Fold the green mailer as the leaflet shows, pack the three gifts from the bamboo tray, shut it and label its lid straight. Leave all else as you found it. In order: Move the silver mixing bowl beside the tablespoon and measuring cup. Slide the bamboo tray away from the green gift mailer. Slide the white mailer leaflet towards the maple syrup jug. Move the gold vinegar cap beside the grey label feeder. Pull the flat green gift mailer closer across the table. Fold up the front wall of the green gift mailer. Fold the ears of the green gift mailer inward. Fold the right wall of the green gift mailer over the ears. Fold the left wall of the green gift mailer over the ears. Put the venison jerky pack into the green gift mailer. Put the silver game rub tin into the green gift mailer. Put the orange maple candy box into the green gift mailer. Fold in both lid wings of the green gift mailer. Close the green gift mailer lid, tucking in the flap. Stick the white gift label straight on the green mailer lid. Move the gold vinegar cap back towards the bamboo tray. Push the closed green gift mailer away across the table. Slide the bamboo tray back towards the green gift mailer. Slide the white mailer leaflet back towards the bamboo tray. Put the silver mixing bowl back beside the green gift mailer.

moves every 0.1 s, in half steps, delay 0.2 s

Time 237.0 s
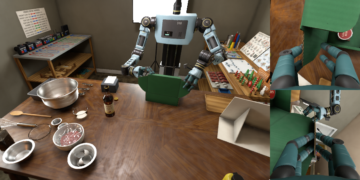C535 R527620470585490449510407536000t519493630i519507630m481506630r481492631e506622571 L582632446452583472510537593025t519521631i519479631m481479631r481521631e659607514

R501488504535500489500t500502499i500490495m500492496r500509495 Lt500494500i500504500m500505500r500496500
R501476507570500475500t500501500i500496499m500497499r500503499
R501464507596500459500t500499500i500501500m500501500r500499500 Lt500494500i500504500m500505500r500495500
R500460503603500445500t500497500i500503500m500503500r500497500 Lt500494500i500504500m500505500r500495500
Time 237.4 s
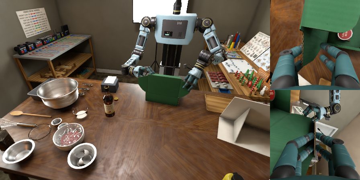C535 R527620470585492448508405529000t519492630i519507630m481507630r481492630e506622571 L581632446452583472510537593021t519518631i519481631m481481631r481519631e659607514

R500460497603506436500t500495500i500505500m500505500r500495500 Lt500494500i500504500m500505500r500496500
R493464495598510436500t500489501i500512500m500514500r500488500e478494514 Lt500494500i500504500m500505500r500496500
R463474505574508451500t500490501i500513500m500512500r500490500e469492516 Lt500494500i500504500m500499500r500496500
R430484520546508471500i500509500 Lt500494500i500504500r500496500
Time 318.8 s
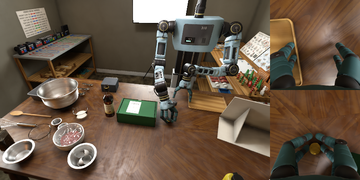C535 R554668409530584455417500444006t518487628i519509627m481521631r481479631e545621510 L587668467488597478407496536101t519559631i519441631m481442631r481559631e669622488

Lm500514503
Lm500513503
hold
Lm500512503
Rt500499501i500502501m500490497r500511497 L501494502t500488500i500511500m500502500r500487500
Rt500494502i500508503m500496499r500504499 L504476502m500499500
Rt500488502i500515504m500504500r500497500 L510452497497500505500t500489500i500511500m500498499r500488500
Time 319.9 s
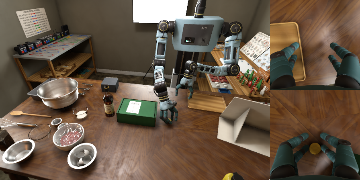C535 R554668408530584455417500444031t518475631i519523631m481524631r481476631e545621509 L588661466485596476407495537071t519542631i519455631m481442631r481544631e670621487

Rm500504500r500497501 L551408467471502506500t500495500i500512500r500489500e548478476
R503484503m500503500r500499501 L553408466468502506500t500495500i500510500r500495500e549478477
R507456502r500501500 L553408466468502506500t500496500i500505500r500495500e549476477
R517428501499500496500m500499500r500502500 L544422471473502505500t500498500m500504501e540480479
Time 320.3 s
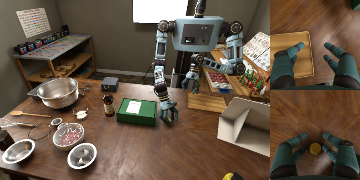C535 R554668408530584455417500444037t518473631i519526631m481528631r481471631e545620509 L595647461481591464408496539046t519531631i519468631m481441631r481530631e677619484

R533406501498496488500 L530448483t500495499i500507499m500511502r500491499e525486487
R559400505497490469500m500498500 Lt500499500i500502500m500511500r500499500e512492493
R593400511493482445500 Lm500510499
R619408515491478427500 Lm500508499
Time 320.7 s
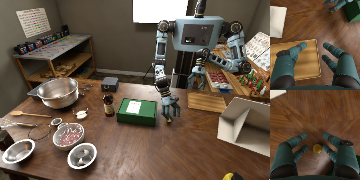C535 R557658408533583454417502444037t518473631i519527631m481528631r481473631e546621509 L601636457478585453408499540036t519526631i519474631m481447632r481525631e684616481

R638418515490474417500 Li500499500m500510499
R645432511490476420500 Lm500512500
R649448506491478427500 Lm500512500
R648466498491482437500e551490486 Lm500512500
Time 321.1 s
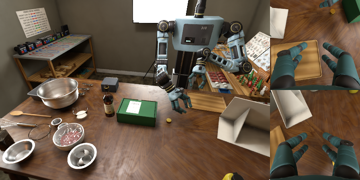C535 R575644410564564457429527435037t518473631i519527631m481527631r481473631e551621509 L601635457479585452408500540037t519527631i519473631m481458631r481527631e684615480

R647482491493484448500e531488481 Lt500498499i500504499m500502500r500497499
R644496488494486455500e520484478 Lt500501500i500499500m500506500r500501500
R642504488493488461500e514480470 Lt500501500i500499500r500501500
R617506490495492470500e511480470
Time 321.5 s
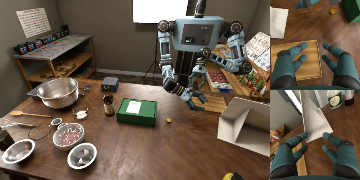C535 R598638409585538463448545427037t518473631i519527631m481527631r481473631e559619507 L601635457479585452408500540035t519526631i519474631m481468631r481526631e684615480

R576506494e506484479
hold
R514500501499500496500
hold
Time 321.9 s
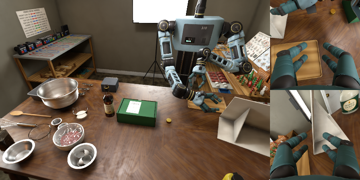C535 R615638408591524466458550424037t518473631i519527631m481527631r481473631e561617503 L601635456479585452408500540038t519527631i519473631m481472631r481527631e684615480

hold
R500500503
hold
hold
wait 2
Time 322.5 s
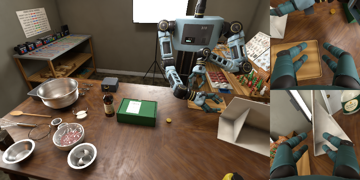C535 R616639408591523466459551424037t518473631i519527631m481527631r481473631e561616503 L601635457479585452408500540038t519527631i519473631m481472631r481527631e684615480

hold
R515498496t500505500i500496500m500495500r500505500e498494488
R531496490e499486480
R545496483t500505500i500496500m500495500r500505500e505478472
R551496480t500505500i500496500m500495500r500505500e509474467
R553496479t500505500i500496500m500495500r500505500e510470465
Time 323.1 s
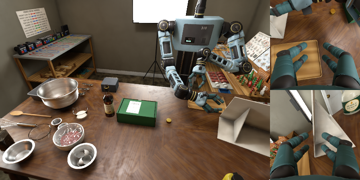C535 R619638407591522466459551424030t518478631i519524631m481524631r481477631e561616502 L601635457479585452408500540038t519527631i519473631m481472631r481527631e684615480

R549496480t500505500i500496500m500495500r500505500e513468466
R535496486t500505500i500496500m500495500r500505500
R520498493t500505500i500496500m500495500r500505500
Rt500505500i500496500m500495500r500505500
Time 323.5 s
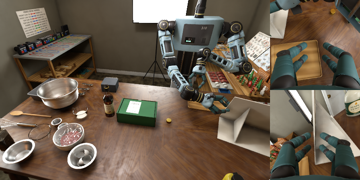C535 R627638403591522466459551424020t518483631i519519631m481518631r481482631e562612497 L601635457479585452408500540038t519527631i519473631m481472631r481527631e684615480

Rt500505500i500496500m500495500r500505500
Rt500505500i500496500m500495500r500505500
Rt500505500i500496500m500495500r500505500
Rt500505500i500501500m500495500r500505500
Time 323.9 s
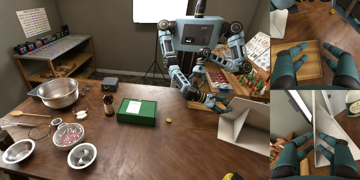C535 R628638402591523466459550424009t518489631i519515631m481513631r481488631e563610495 L601635457478585452408500540038t519527631i519473631m481472631r481527631e684615480

R500498503t500500499m500495500r500505500
Rm500498500r500505500
R497498503t500509496i500487495m500488494r500512494
R481498505t500518492i500474488m500476486r500523486
R462498508t500523487i500467481m500468477r500531477
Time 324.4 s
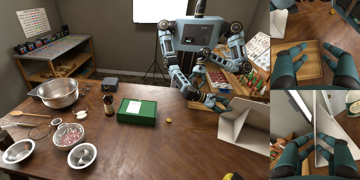C535 R628638402591523466459550424007t518491631i519515631m481509632r481492632e563610495 L601635457478585452408500540038t519527631i519473631m481472631r481527631e684615480

R439498515i500473484m500467477
R422498519r500529479
R406498522502498499500m500468478
R397498524m500469479r500528480
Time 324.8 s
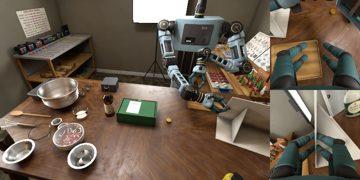C535 R624638403591523466459550424000t518495630i519508629m481508631r481495630e561612496 L602635456478585452408500540038t519527631i519473631m481472631r481527631e684615480

R389498523
R384500524
R380498525500498500500
R380500525
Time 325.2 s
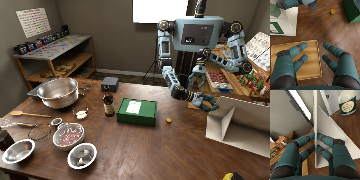C535 R607638406591523466459551424000t518495630i519508629m481508631r481495630e552616501 L601635457478585452408500540038t519527631i519473631m481472631r481527631e684615480

R381498527502496499500
R384498524
R392498523
R400498521
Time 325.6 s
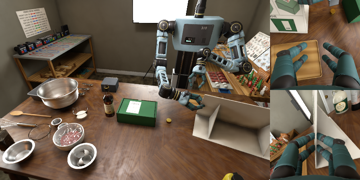C535 R592638409592523467460550423000t518495630i519508629m481508631r481495630e545617504 L601635457478585452408500540038t519527631i519473631m481472631r481527631e684615480

R413498518
R429498515
R452498512
Ri500474482r500527481
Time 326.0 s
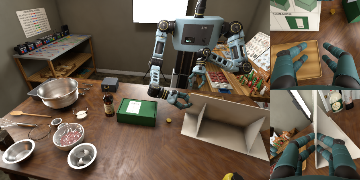C535 R576638412592523468461551423000t518495630i519508629m481508631r481495630e538616505 L601635457478585452408500540038t519527631i519473631m481472631r481527631e684615480

hold
hold
R500498503500500500500
hold
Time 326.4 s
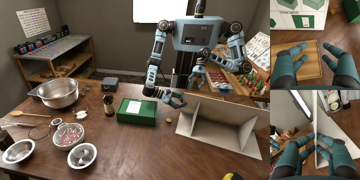C535 R570638413592523469461551423000t518495630i519508629m481508631r481495630e535616505 L601635457479585452408500540038t519527631i519473631m481472631r481527631e684615480

hold
Rt500516491i500479488m500475485r500521487
Rt500506498i500493497m500491496r500508497
Rt500499500i500501500m500501500r500499500
Rt500497500i500503500m500503500r500497500
Rt500495500i500504500m500504500r500495500
Rt500481500i500518501m500516500r500481500
Rt500480500i500519501m500517499r500480500
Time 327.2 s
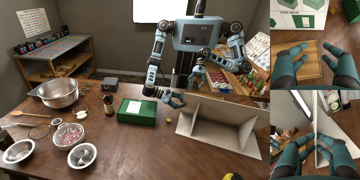C535 R570638413592523469461551423001t518493631i519510630m481511631r481493631e535616505 L601635457479585452408500540038t519527631i519473631m481472631r481527631e684615480

Rt500486500i500513501m500513500r500485500
Ri500505500
hold
hold
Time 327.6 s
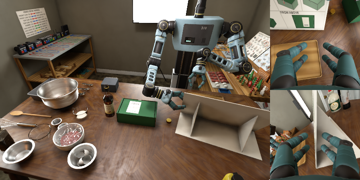C535 R570638413592523469461551423036t518474631i519526631m481525631r481476631e535616505 L601635457479585452408500540038t519527631i519473631m481472631r481527631e684615480

hold
L503494497498500501500
L514466473496500501500
R498500504 L528434443493500504500
R476500515 L540408420491500505500e526462462
R449498527 L543394409490502506500e529454457
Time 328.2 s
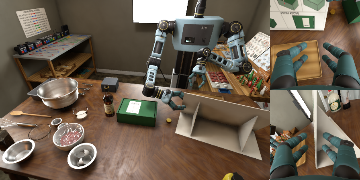C535 R570638413592523469461551423038t518473631i519527631m481527631r481474631e535616505 L601634456478585451408500540038t519527631i519473631m481472631r481527631e685615480

R427488538501504504500 L547390403488502505500e529450457
R418474543502512512500 L547388403488502505500e526450460
R432440537508530528500 L547390400488502505500e526450462
R454404526510550543500 L550394398487502506500
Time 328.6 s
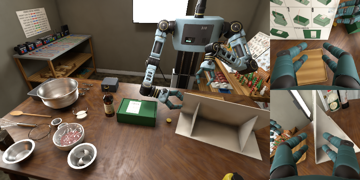C535 R564638416592523468461551423038t518473631i519527631m481527631r481474631e532616508 L608620442476582448409499541038t519527631i519473631m481472631r481527631e689609474

R476374518512564555500 L555404391487502506500
R491358511510572562500 L560416384487502506500
R496350508510576565500 L562428378484500506500
R498348504510578565500 L560440379484500506500
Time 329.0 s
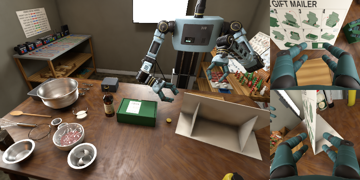C535 R554627420577542452436544437038t518473631i519527631m481527631r481473631e526619520 L615604427473578443409499542038t519527631i519473631m481472631r481527631e693602469

R494348502509578563500 L545458407488500505500
R490356501509576560500
R490390503506558545500
hold
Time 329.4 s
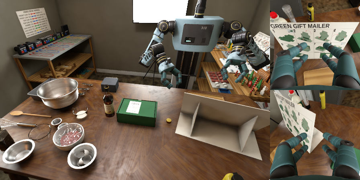C535 R553606420535567434406519470038t518473631i519527631m481527631r481473631e520615517 L623594408471573439410500543038t519527631i519473631m481472631r481527631e697597467

hold
R498488504
R500496503498502501500
hold
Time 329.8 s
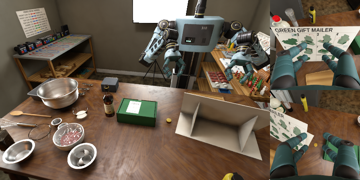C535 R551593420504572431400501494038t518473631i519527631m481527631r481473631e520607504 L625593405470572438410499543038t519527631i519473631m481472631r481527631e698596467

hold
L501498502
hold
hold
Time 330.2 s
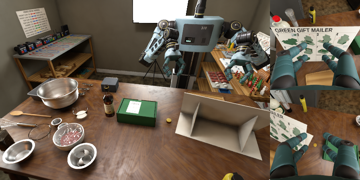C535 R551592420503572430400500495038t518473631i519527631m481527631r481473631e520607504 L625593405470572437410500543038t519527631i519473631m481472631r481527631e698596467

hold
L498498501
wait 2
L500498503
hold
R500498503
hold
B499498500
B497490498
B493479496
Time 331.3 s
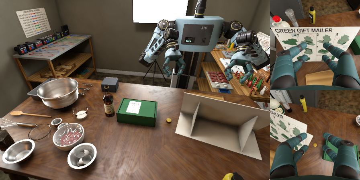C535 R551592420503572430400500495038t518473631i519527631m481527631r481473631e520607504 L625592405470572437410500543038t519527631i519473631m481472631r481527631e698596467

B488467495
B485458493
B482449492
B480443490
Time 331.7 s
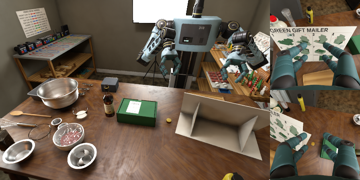C535 R544592424502572431400499496038t518473631i519527631m481527631r481473631e512607509 L618593408469572438410499544038t519527631i519473631m481472631r481527631e690596470

B478438490
B477436489
B477436489
B478438489
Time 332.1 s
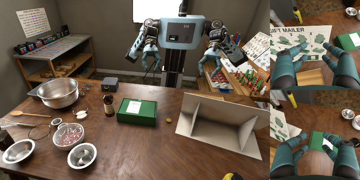C535 R515592441500572430400500499038t518473631i519527631m481527631r481473631e484607529 L588592424468572439411499546038t519527631i519473631m481472631r481527631e660596484

B479442491
B481448492
B484456493
B488466494
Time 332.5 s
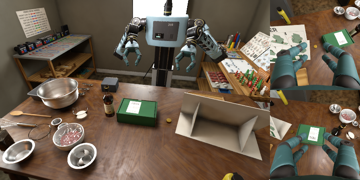C535 R491592457499572430400500502038t518473631i519527631m481527631r481473631e466607542 L564592437466572439413500549038t519527631i519473631m481472631r481527631e642596494

B492476496
B496487498
B499494498
B502492497
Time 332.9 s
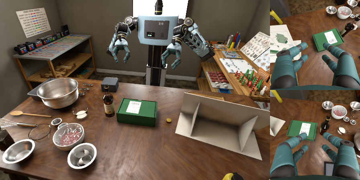C535 R476592468498572430400500504038t518473631i519527631m481527631r481473631e453607553 L548592447465572440413500550038t519527631i519473631m481472631r481527631e627596502

B504483494
B506474492
B507465489
B508457486
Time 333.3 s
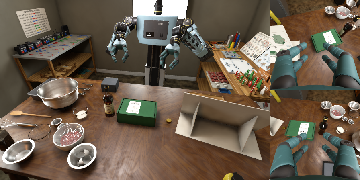C535 R473592468496572430400499505038t518473631i519527631m481527631r481473631e448607555 L545593446464572441414499551038t519527631i519473631m481472631r481527631e622596502

B509450483
B511444482
B512440481
B512436479
